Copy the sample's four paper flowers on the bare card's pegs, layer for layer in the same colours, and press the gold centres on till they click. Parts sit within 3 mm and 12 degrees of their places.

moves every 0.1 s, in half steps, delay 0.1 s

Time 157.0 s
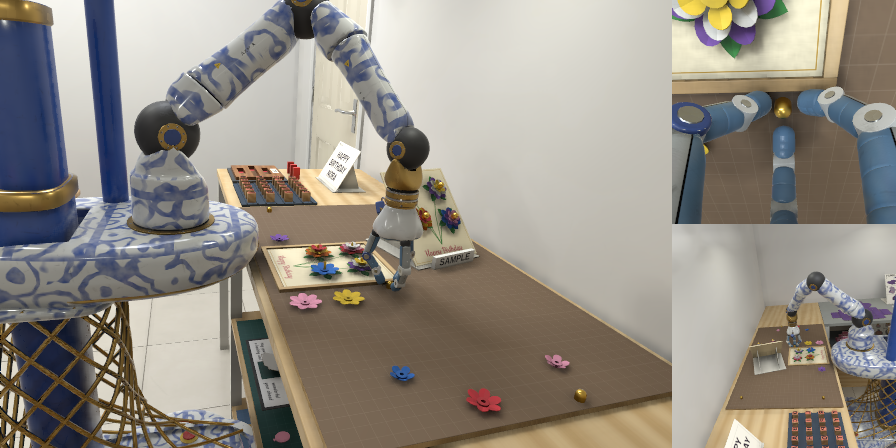C519 R535594453500600500597500478023t500481646i517510647m482510647e484476485

Rt500497501
Rt500500501i498498500m503498500
Rt500502501i496497500m505497500
Rt500503501i495497500
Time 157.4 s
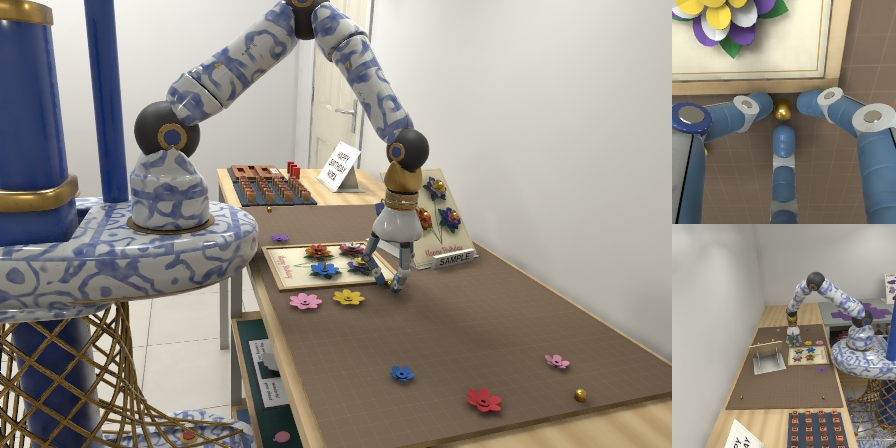C519 R535594453500600500598500478019t500483646i516509647m484509647e485476484

Rt500503501i495497500m505497500
Rt500504501i495497500m505497500
Rt500505500i495497500m505497500
Rt500502499i496498498m504498498
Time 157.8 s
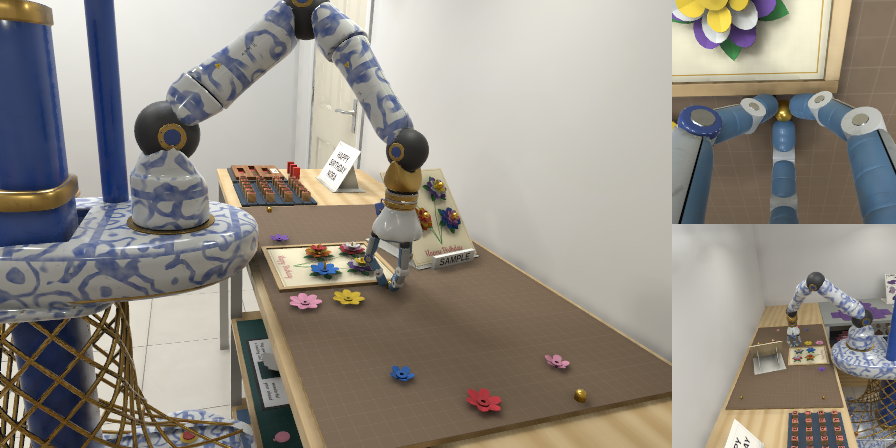C519 R535594453500600501598500478010t500487647i511506648m488507648e484476485

Rt500507495i490494493m511494493
Rt500511493i485491489m516491489
Ri487493492m513492492
Rt500510495
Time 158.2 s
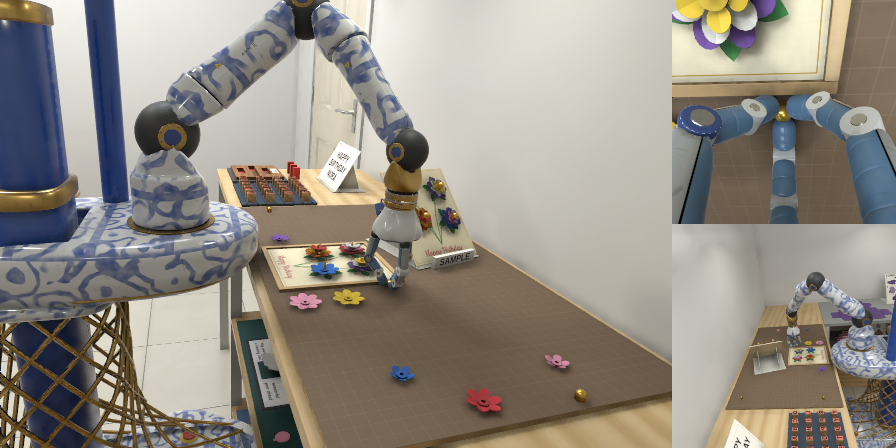C519 R535595453500600501598500478008t500487646i510505646m490506646e484476485

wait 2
R500492500
R500482500
R497470503500498500500
R496458507
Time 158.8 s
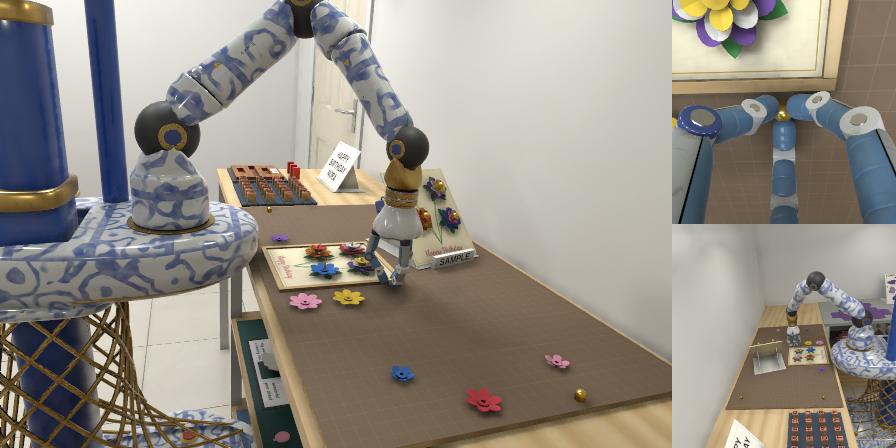C519 R535592453500600500598500478008t500487646i511505646m490506646e482474485

R490450523500494500500
R480446539499488501500
R471452561499482501500t500510495i486494492m513491492e443466524
R466462575500478500500t500512494i484493491m514490490e439468525
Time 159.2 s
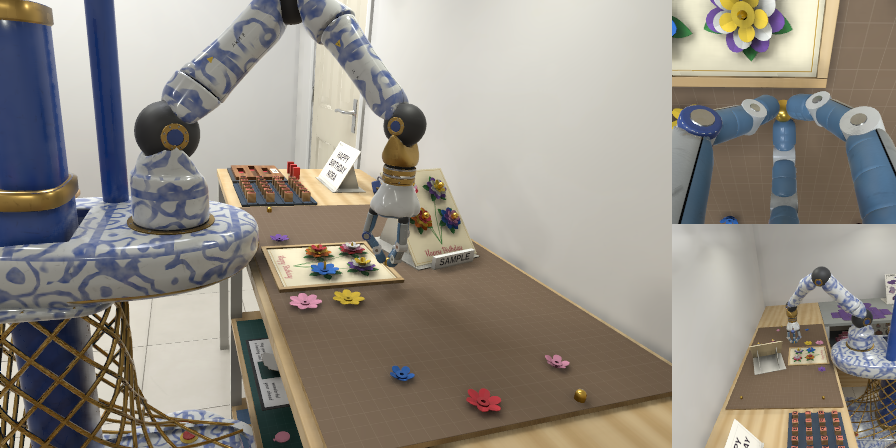C519 R531581459500600500599500484008t500487646i510505646m490506646e472467488

R461474584500476500500t500513493i482492489m516489489
R458484584500474500500t500514493m517489488
R462492579501478501500
R466496572500482503500t500509496i487495493m512492493
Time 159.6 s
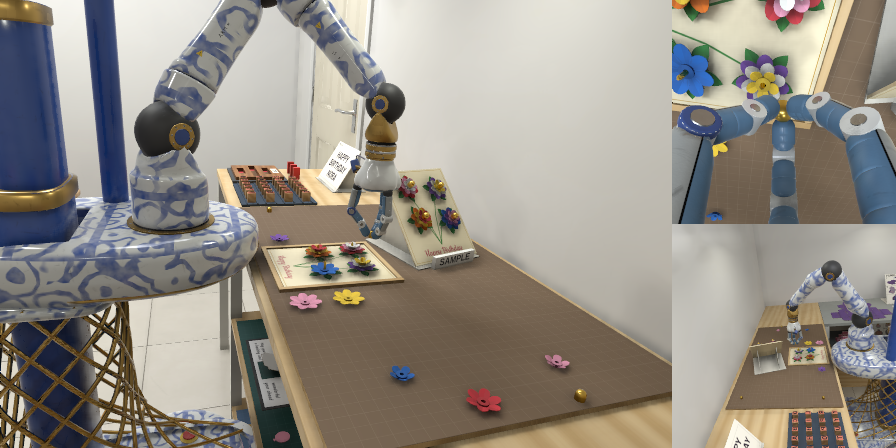C519 R523576477501600500600499503007t500488646i510505646m490506646e460462491

R473498559500488503500
R479500546500492500500
R484500532500494500500t500510495
R490500520
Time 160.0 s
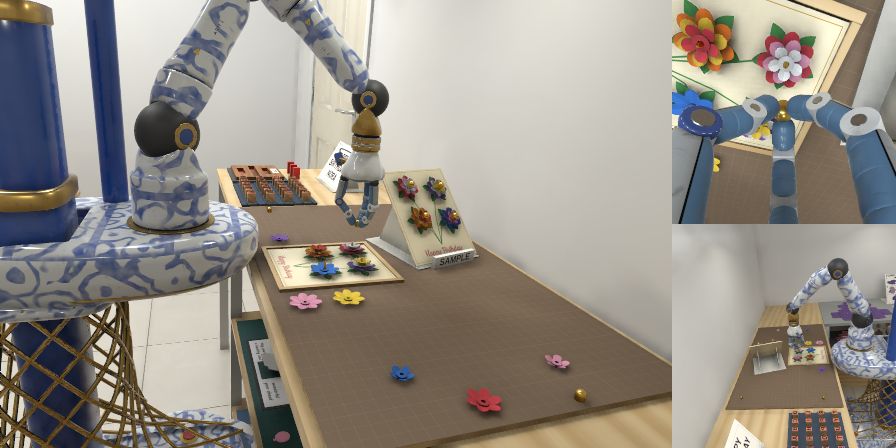C519 R517576489500600499599500511008t500487646i510505646m490506646e455460493

R495500509501498501500
hold
hold
hold
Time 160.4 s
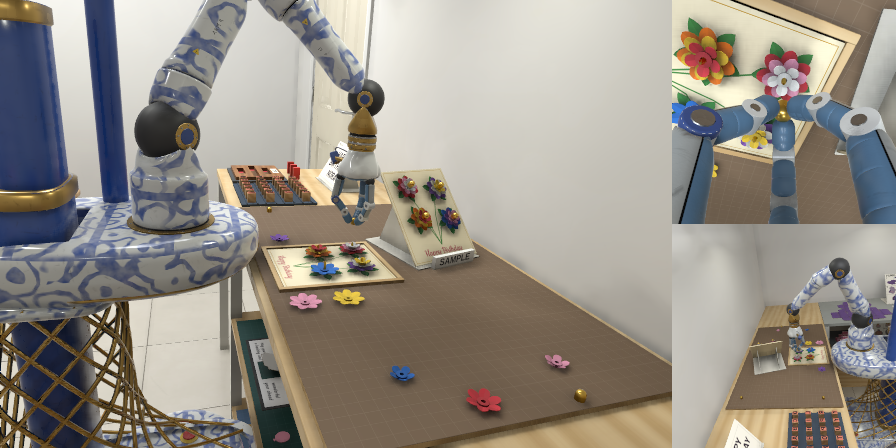C519 R516576491500600500599500512008t500487646i510505646m490506646e455460493

R501506501
R501516501
R500528500
R500536500e518516519
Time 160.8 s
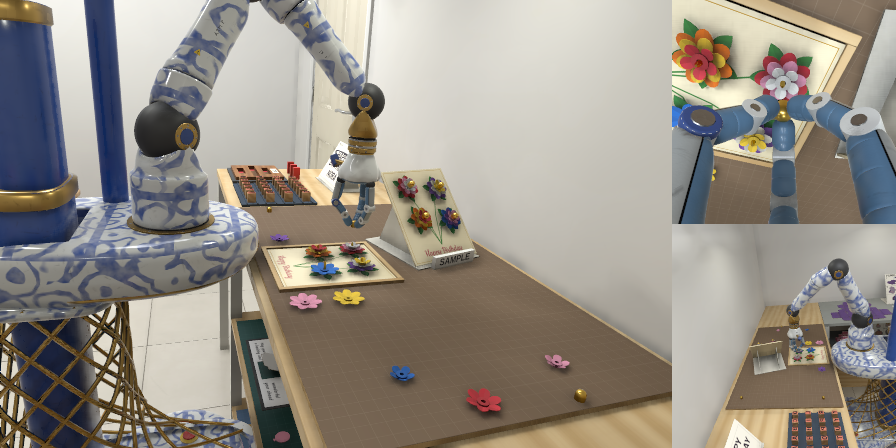C519 R516579491500600500599500512008t500487646i510505646m490506646e457462494

R500536500
R500532500
R499526499
R499520499
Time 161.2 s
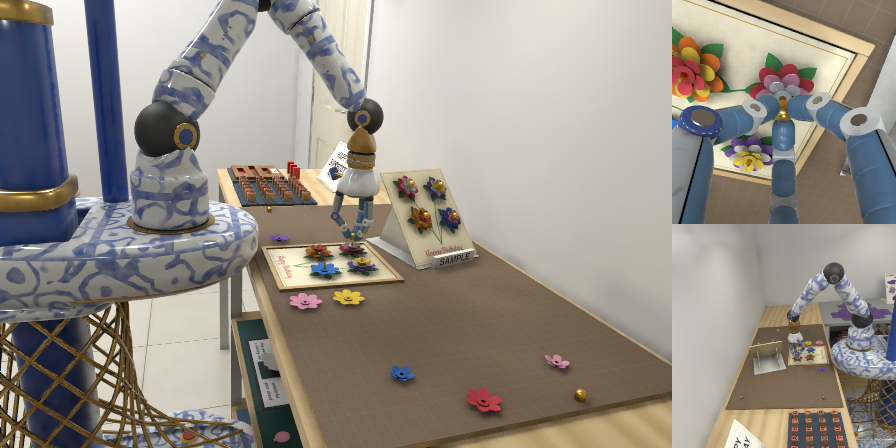C519 R517586491500600500599500512008t500487646i510505646m490506646e461465497

R500516500
R500512500
R500512500
R500516500t500511494i486493492m514490490
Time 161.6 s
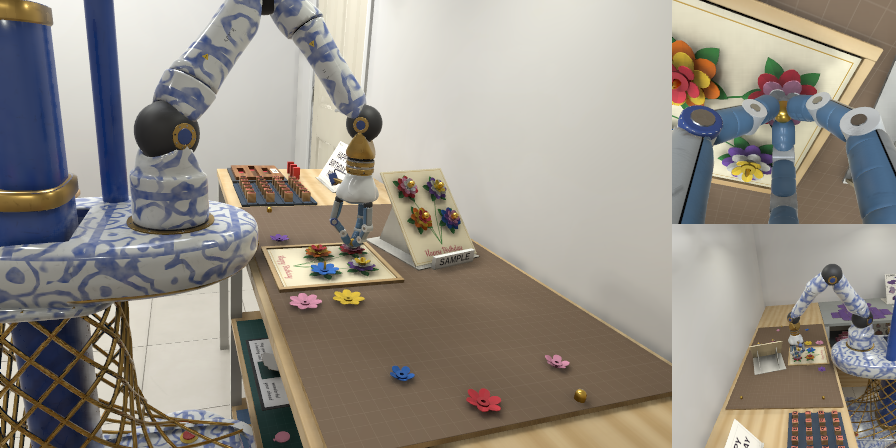C519 R516589491500600500599500512008t500487646i510505646m490506646e462466498

R501520501t500513493i484492491m516489489
R500522500t500514493i482490489m518490488
R500522500
hold
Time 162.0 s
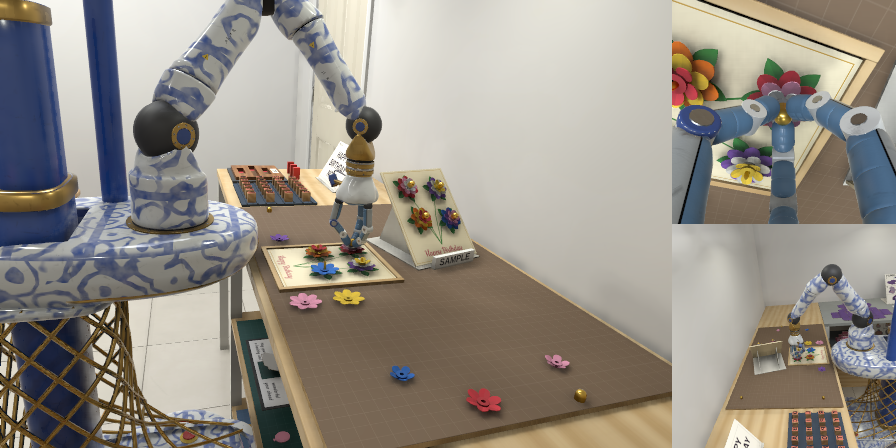C519 R516589491500600500599500512007t500488645i510504645m490506645e463466498

hold
hold
hold
hold
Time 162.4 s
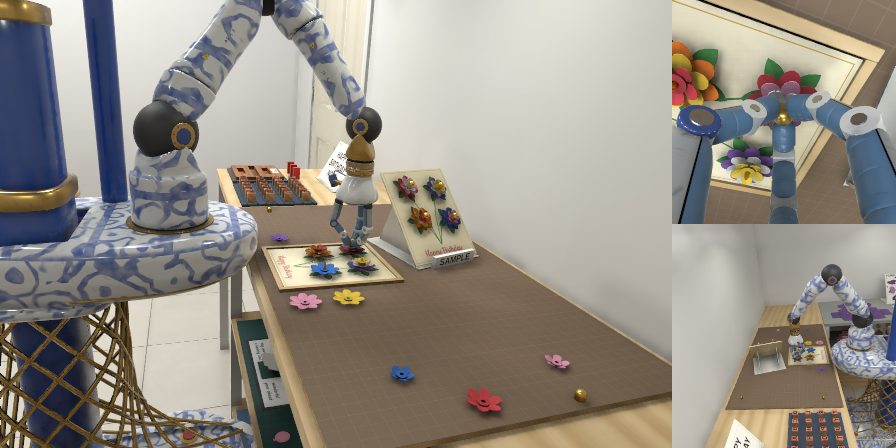C519 R516589491500600500599500512007t500488645i510504645m490506645e463466498

hold
hold
R500502500
R500488500
R500488500
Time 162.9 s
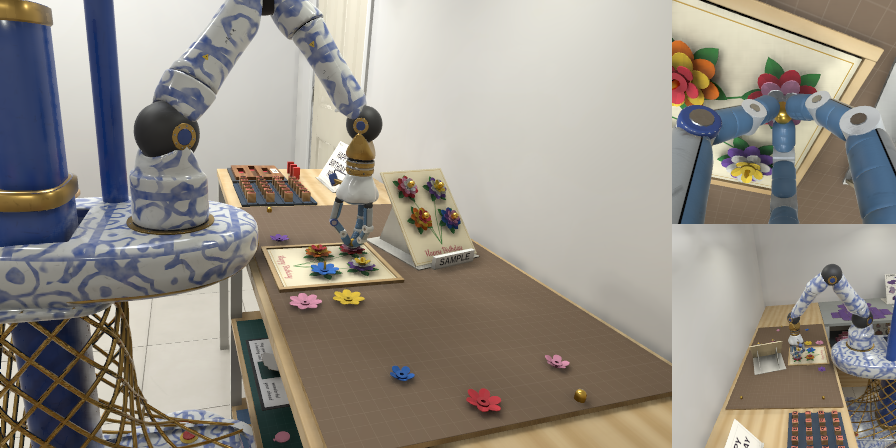C519 R517588491500600500599500512007t500487646i510504646m490506645e462466497

Rt500512494i484493491m515491492
Rt500510495i487494492m512493493
Rm512492493
R500498500
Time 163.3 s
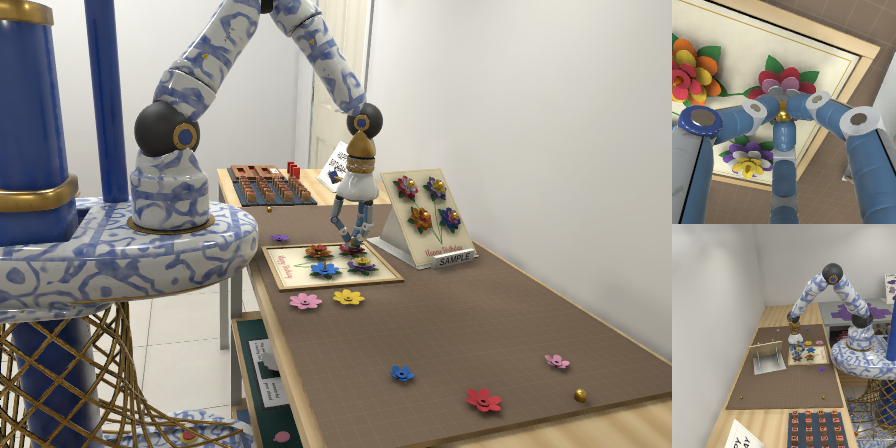C519 R517587491500600500599500512008t500488646i511505646m490506646e462465497

R500492500
R500486500
R500476500
R500466500
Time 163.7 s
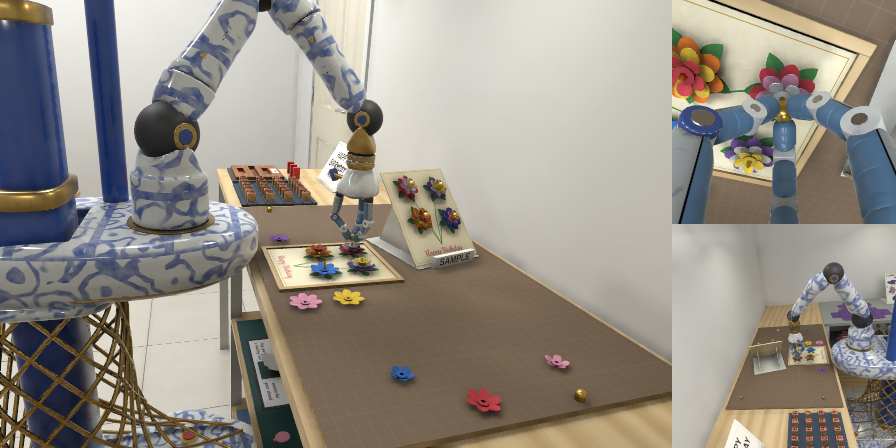C519 R517584491500600500599500512008t500488646i511505646m490506646e460464496

R500462500
R500464500
R500472500
R500482500
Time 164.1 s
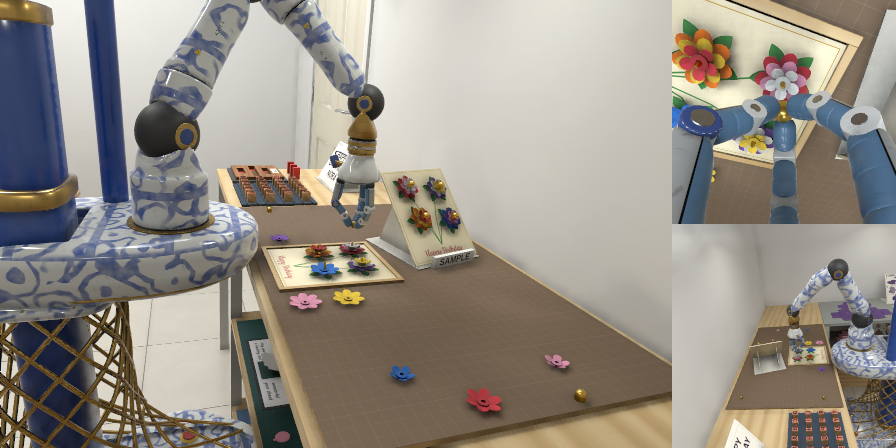C519 R516577491500600500599500512008t500488646i511505646m490506646e455461494

R500492500
hold
hold
R501508499
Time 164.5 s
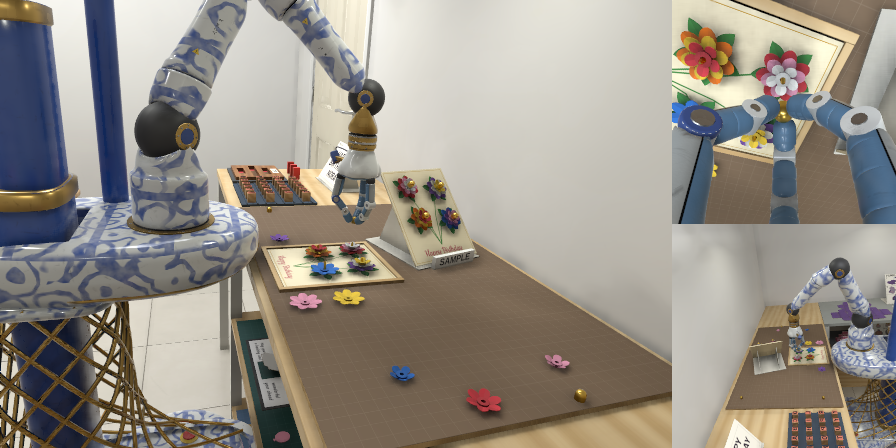C519 R516576491500600500599500512008t500488646i511505646m490506646e455460493

R501518499
R499532499
R497540500e519518518
R500538500e519518518
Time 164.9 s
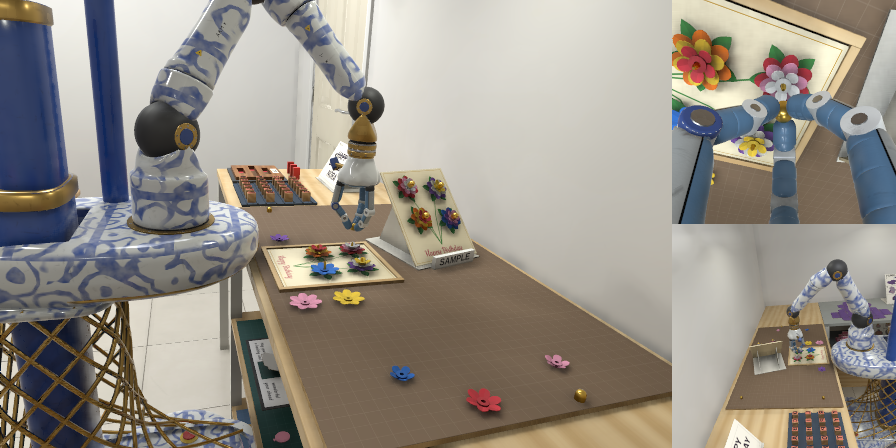C519 R516582491500600500599500512008t500488646i511505646m490506646e458463496

R500532500
R500526500
R500520500t500507497i490495495m509493495
R500510500t500502499i497498498m503498498
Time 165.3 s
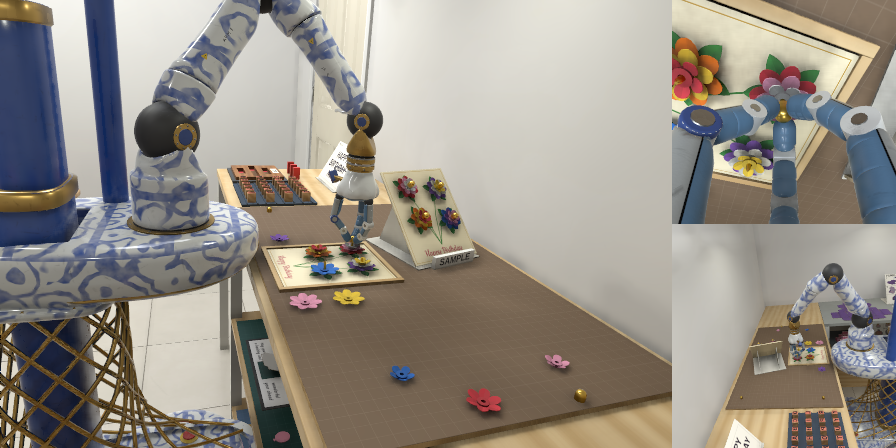C519 R517588491500600500599500512008t500487646i511505646m490506646e462466498

Rt500499500i501500500m500501500
R500500500i501501500m499501500
Rt500499500i501501500m498501500
Rt500499500
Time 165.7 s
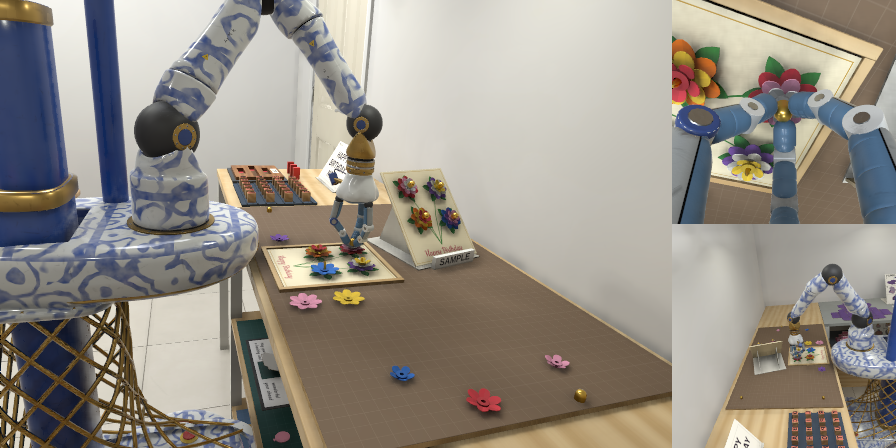C519 R517588491500600500599500512012t500485646i513506646m488507646e462466498

Ri501501500
hold
R499498499
R499492499
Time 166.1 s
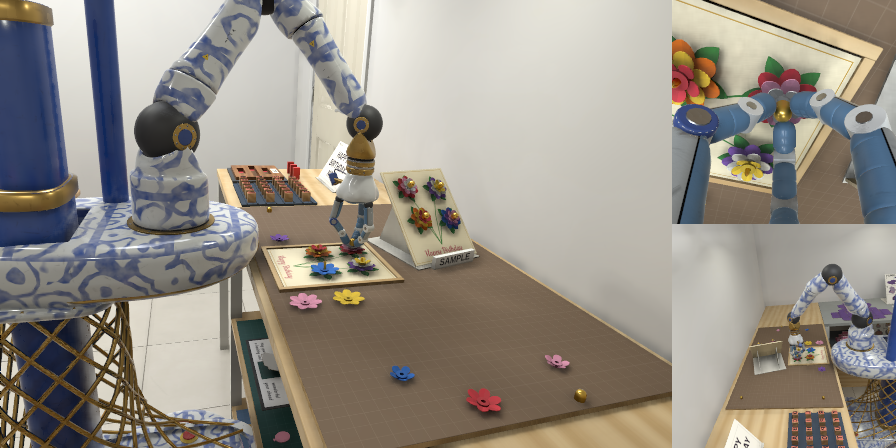C519 R516588491500600500599500512014t500485646i514506646m488508646e462466498

R500488500i501501500m499501500
Rt500499500m498501500
Ri501502500
Rt500499500
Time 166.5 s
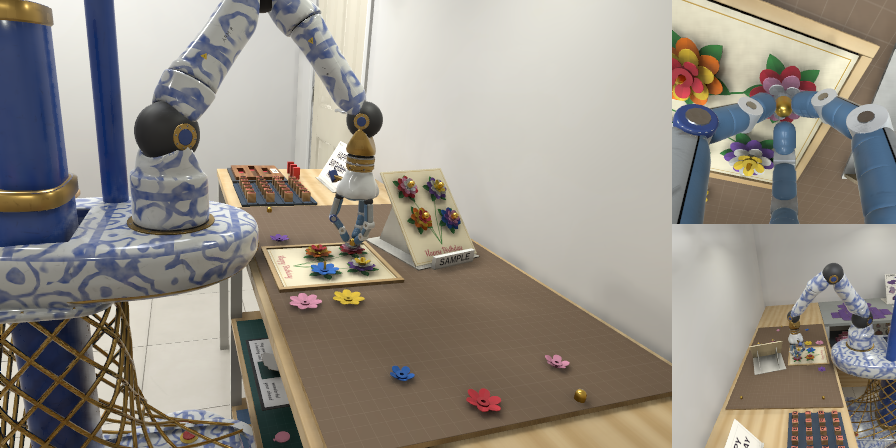C519 R516587491500600500599500512017t500484646i515508646m486509646e461465497

R500498500t500505500i496499500m503498500
Rt500505500
Rt500505500i496498500m504498500
Rt500505500i496498500m504497500
Rt500501500i496498500
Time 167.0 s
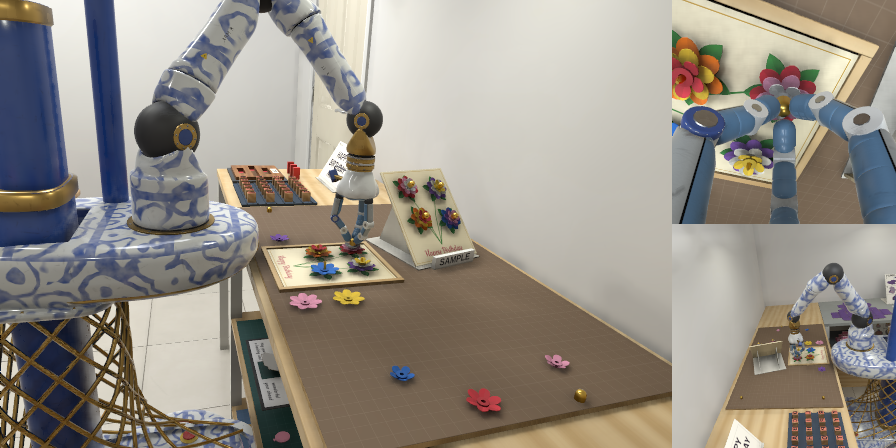C519 R516586491500600500599500512008t500489647i511506647m489507646e461465497

Rt500499500i496497500m504497500
Rt500501500i499499500m501500500
Rt500508497i493496496m507496496
R500504500
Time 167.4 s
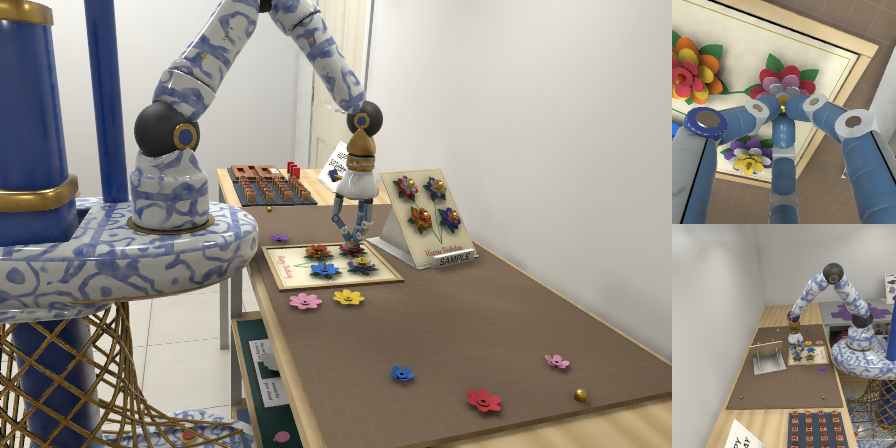C519 R517586491500600500599500512005t500489647i509505647m491505647e461465497

R500512500t500508497i493496496
R500518500
R500522500
R500528500t500506497m506496497
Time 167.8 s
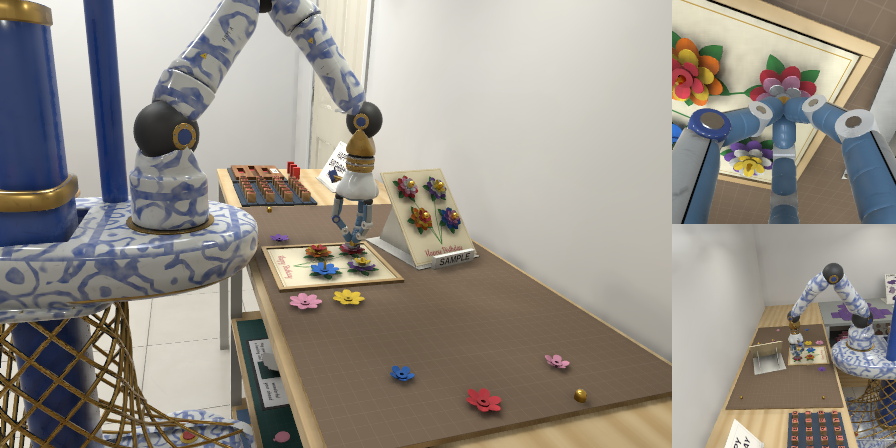C519 R516587491500600500599500512001t500491647i507505646m492505646e462465497

R501530499
R503530500
hold
hold
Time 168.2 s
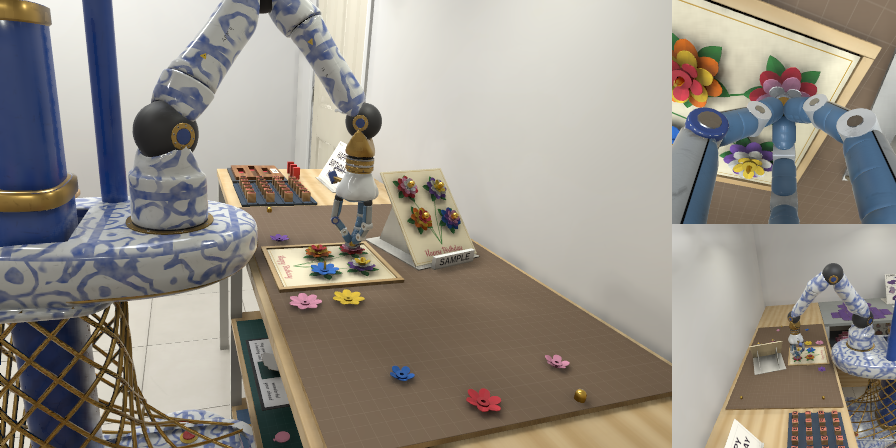C519 R516587491500600500599500512002t500491646i508504645m492504645e462465497

R500512500t500503499i497498499m503498499
R500498500t500501500i499500500m501500500
R501496499t500499500i501500500m499500500
Rt500498500i502501500m498501500
Rt500498500m498501500
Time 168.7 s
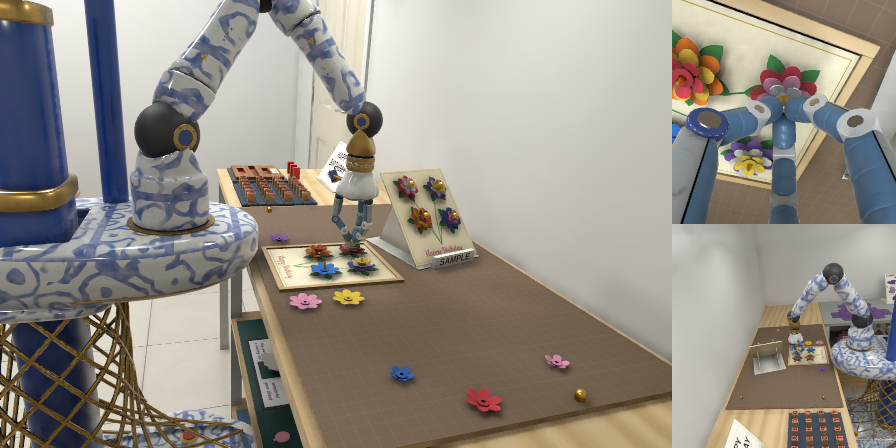C519 R516587491500600500599500512004t500489647i509505646m492505646e461465497

R501500501t500497500i502502500m497502500
R500504500t500494499i505503500m496503500
R500506500t500495500m495503501
R500506500i504502501
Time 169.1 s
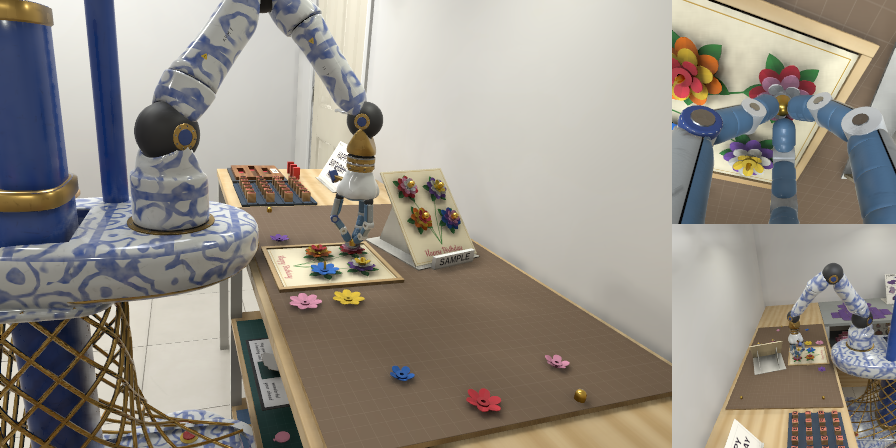C519 R517587491500600500599500512013t500485646i512507646m488507645e462465497

R500504500
hold
hold
Rt500503500i497499500m502499500
Rt500505500i495498500m504498500
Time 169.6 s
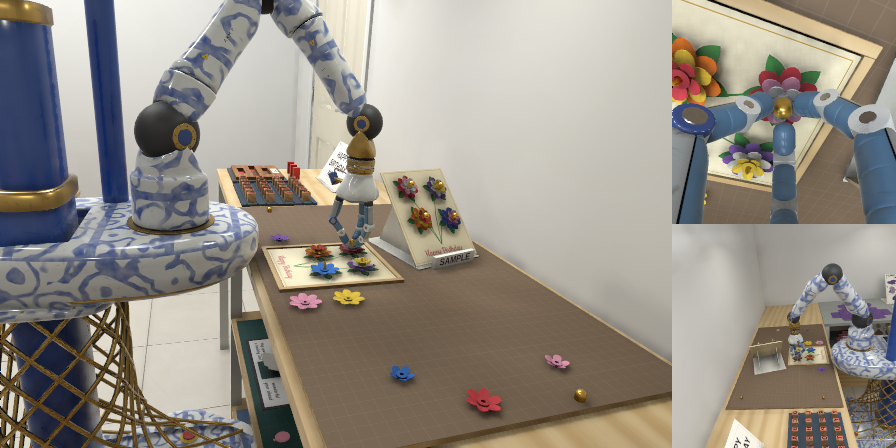C519 R517588491500600500599500512018t500483646i515508647m486509646e462465497

Rt500505500i495497500
Rt500501500i495497500m504497500
Rt500499500i499499500m504497500
Rt500501500i498499499m500499500
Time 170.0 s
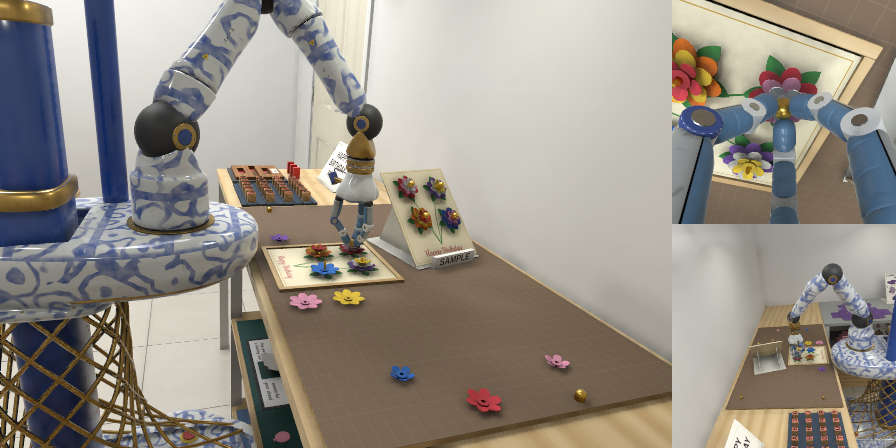C519 R517588491500600500599500512010t500485647i511506648m489506647e462465497

Rt500508497i491495495m507497496
Rt500513494i486492491m512494492
Ri485491491m513493492
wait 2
R500498500i487491492
R500494500
hold
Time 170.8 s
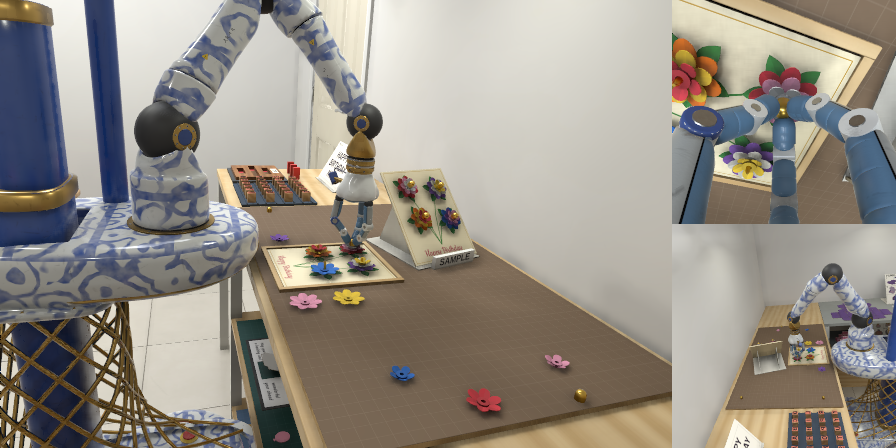C519 R517588491500600500599500512007t500487646i510506647m491505646e462465497

hold
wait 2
Rt500506498i493496497m506497497
Rt500499500i499500500m501500500
Ri501500500m499500500
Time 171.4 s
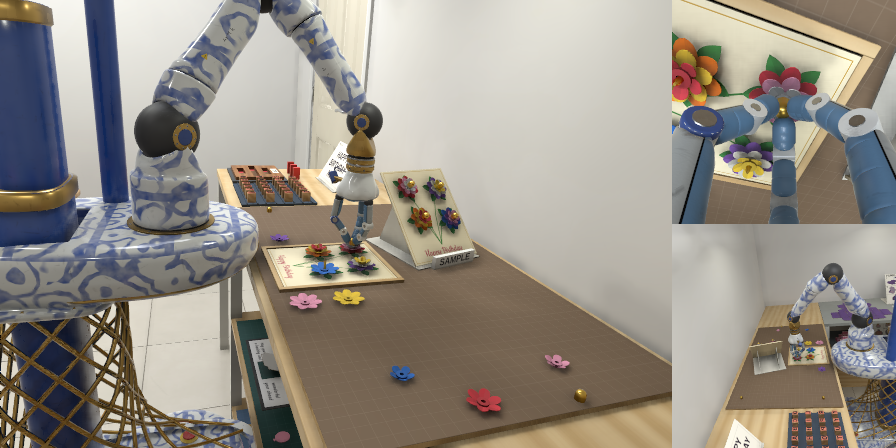C519 R517587491500600500599500512008t500487647i510506647m491506646e461465497

Rt500499499i501500499m498501499
Rt500498500i502501500m498501500
Rt500497500i503502500m497502500
Ri504502500m497502501
Rm497502501
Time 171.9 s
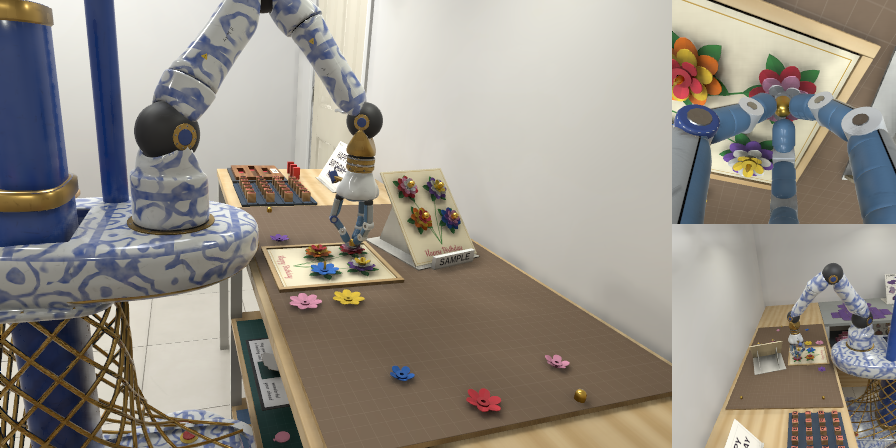C519 R517587491500600500599500512014t500484647i513507647m488507646e461465497

Rt500499500
Rm498501500
hold
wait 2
R500490500
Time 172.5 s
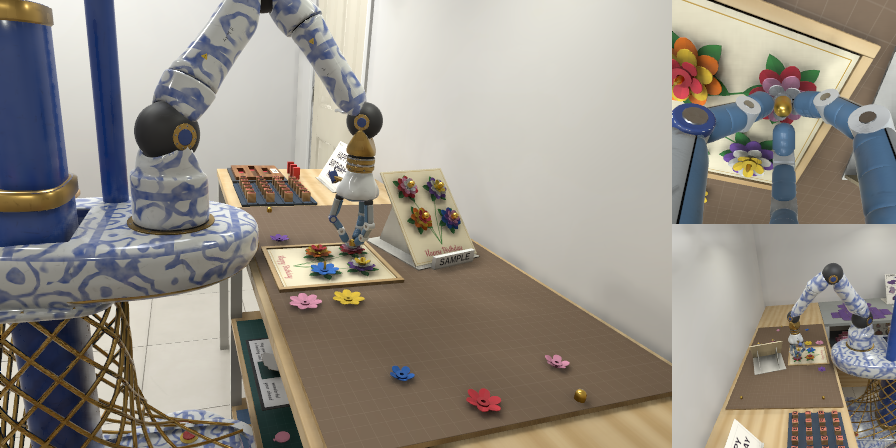C519 R517587491500600500599500512018t500483647i515508647m485509646e461465497

R499480501t500497500i503502500m498501500
R491472510m497502500
R480468525
R462474544e454482506
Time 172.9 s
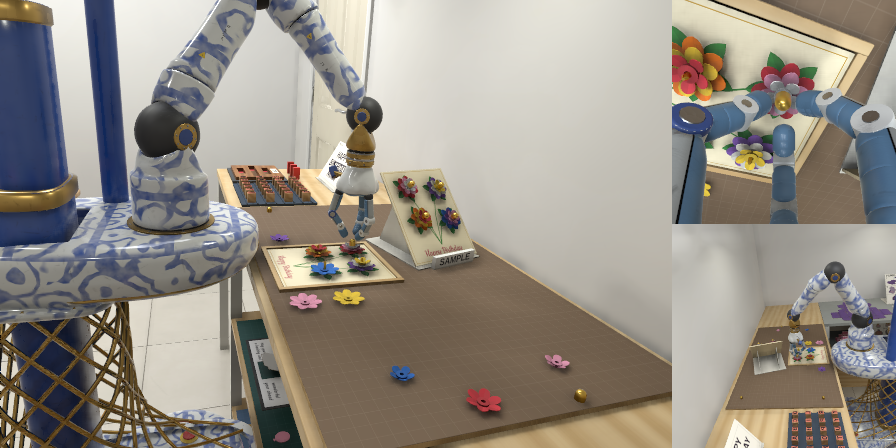C519 R515583492500600500599500512023t500480647i517510647m483510646e456462496

R449482562e447486511
R441492573e447488511
R435498579e450492511
R433502582500500500500e454494515
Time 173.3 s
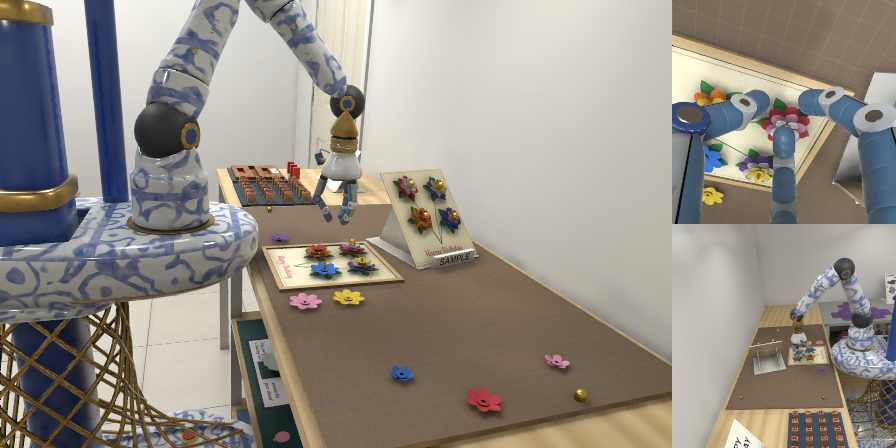C519 R504579506500600500599500512025t500480647i518510647m482510646e445459498

R433504582e456498519
R433506582
R433508582
R433508582
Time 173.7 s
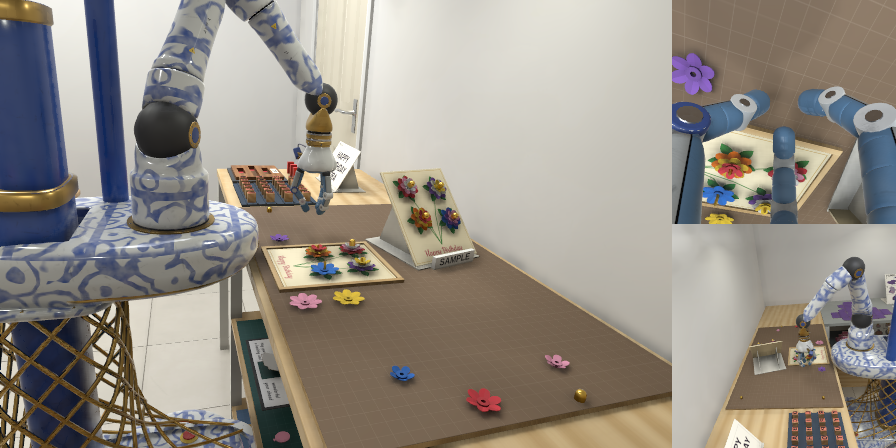C519 R491580522500600499599500512025t500480647i518510647m482510646e438459501

R433508582
R434508581
R434508581
R438506576e460520529
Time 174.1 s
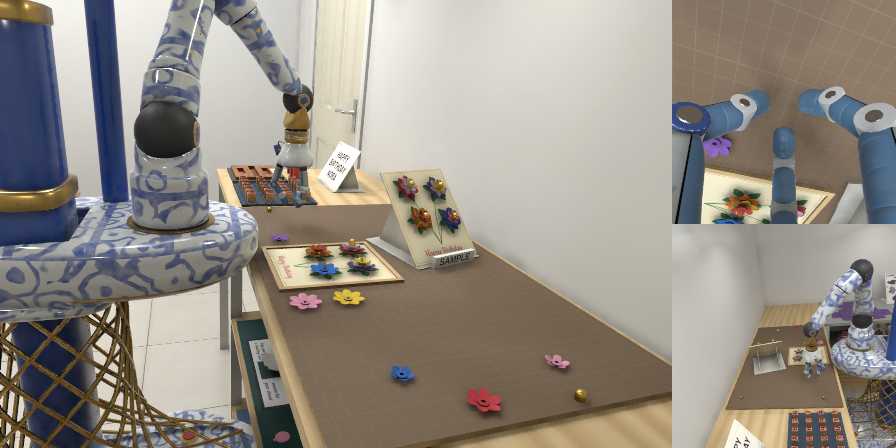C519 R474582542500600500599500512025t500480647i518510647m482510646e427462508

R444506570
R454506559
R464504545
R474502531
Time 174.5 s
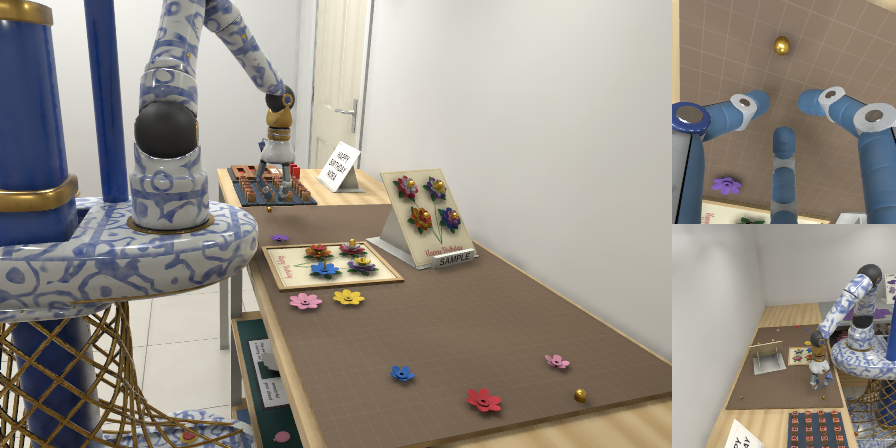C519 R463584556500600500599500512025t500480647i518510647m482510646e421466513

R482502519
R493500510
hold
hold
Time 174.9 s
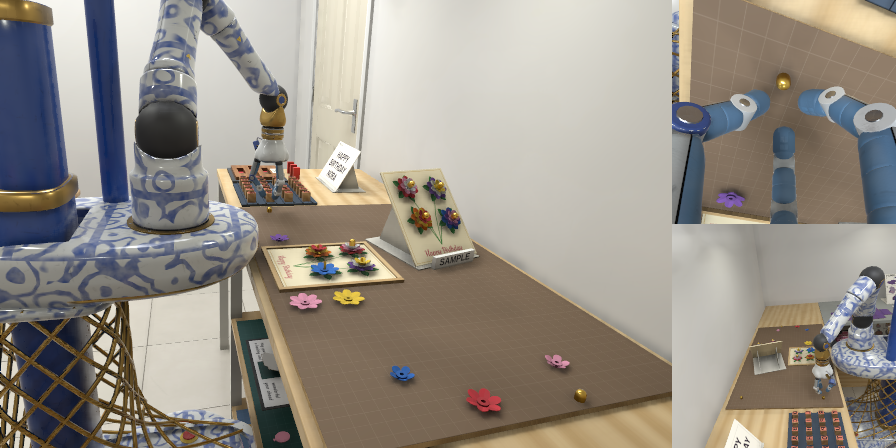C519 R460584559500600500599500512025t500480647i518510647m482510646e420467514

hold
R497506500
R496512502
R497522503
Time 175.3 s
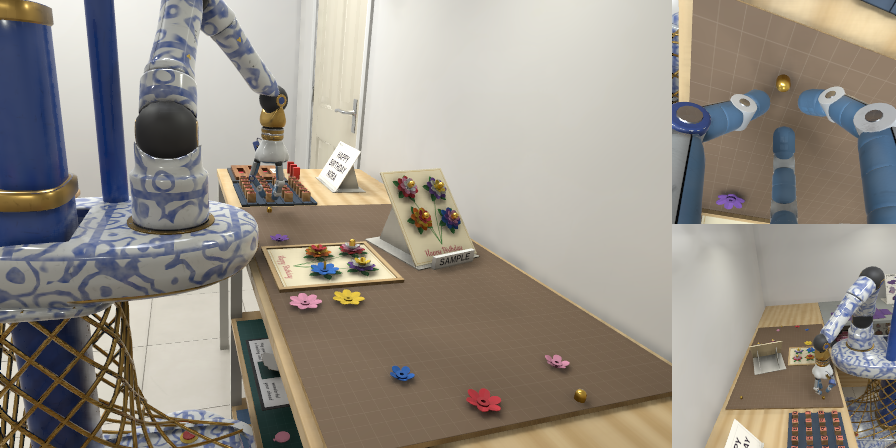C519 R459585559500600500599500512025t500480647i518510647m482510646e420467514

R497530503
R497534503
R499532501
R501524499
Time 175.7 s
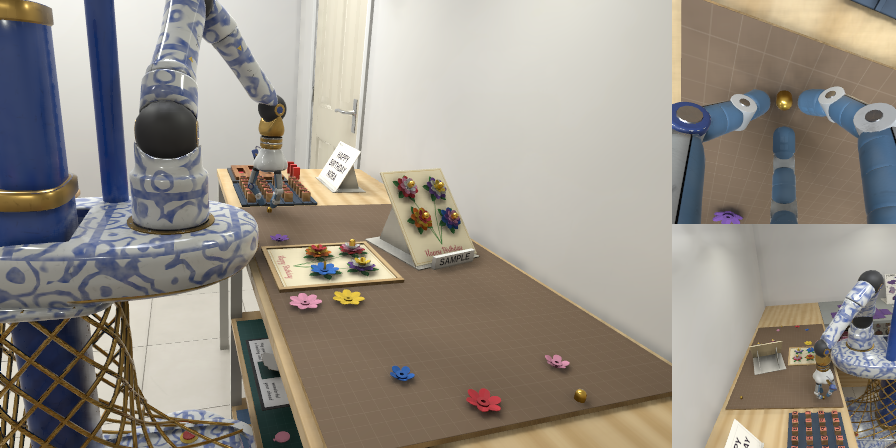C519 R459592560500600500599500512025t500480647i518510647m482510646e421471519

R499516499
R500508500
hold
hold
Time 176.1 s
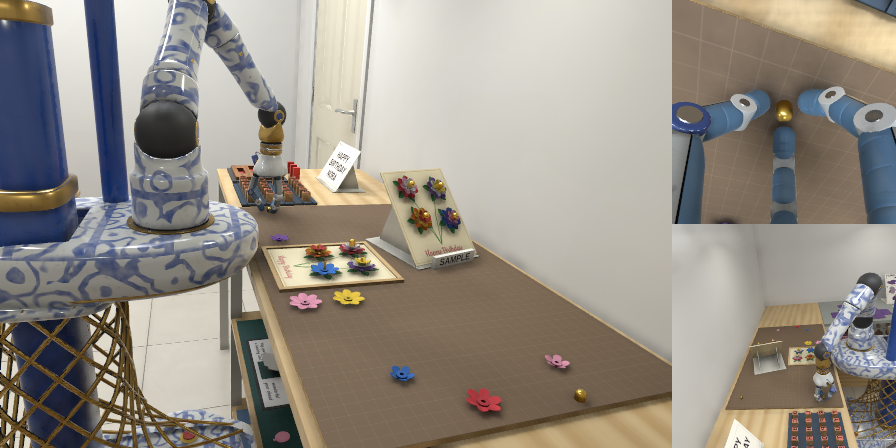C519 R459595560500600500599500512025t500480647i518510647m482510646e421472520

Rt500503500i497498500m502499500
Rt500505500i495497500m504498500
Rt500505500m504498500
Rt500505500i495497500m504498500
Rt500505500i495497500m504497500
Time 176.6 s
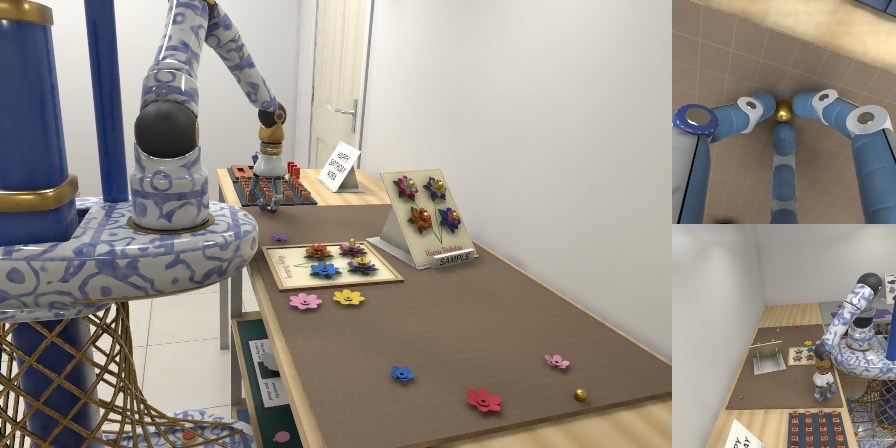C519 R459595560500600500599500512015t500485647i513507647m486508646e421472520

Rt500505500i495497500m504497500
Rm504497500
Rt500504498i494497497m505497498
Rt500509495i487493492m512493493
Rt500514491i481489486m518490487
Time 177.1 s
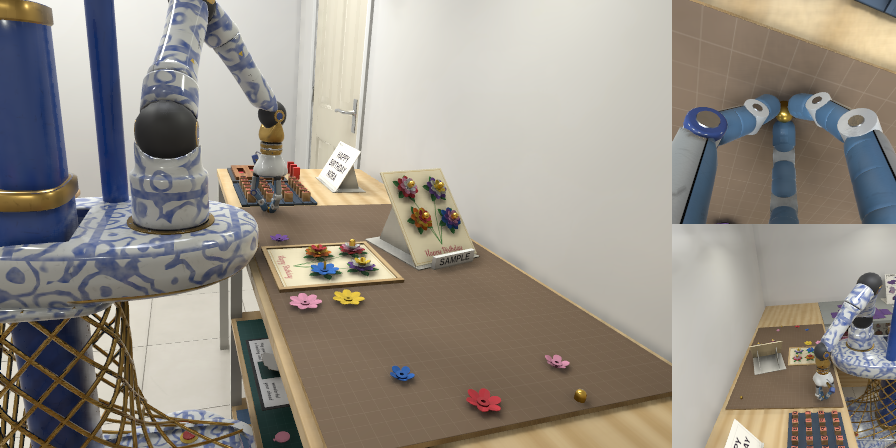C519 R459594560500600500599500512009t500488647i510506648m488507647e421472520

Rt500515491i481489486m519490487
Rt500514492i482489487m518490488
hold
hold
R500490500
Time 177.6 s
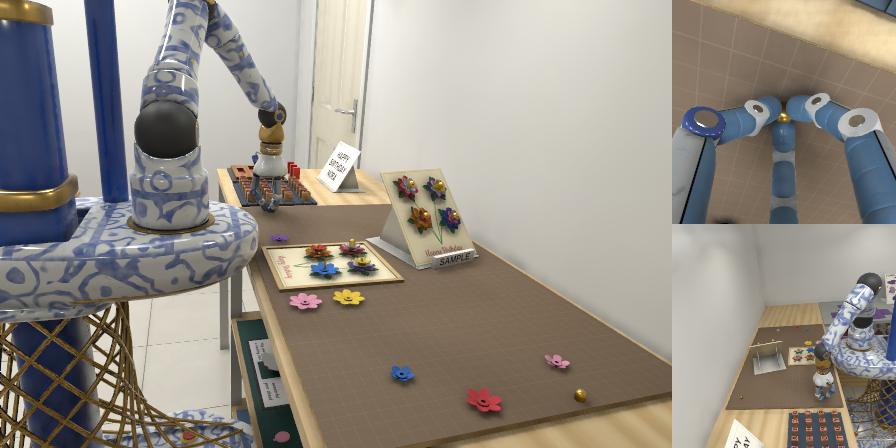C519 R459595560500600500599500512007t500489646i509505646m489506646e421472520

R501478499
R503462494
R507450487
R520444469
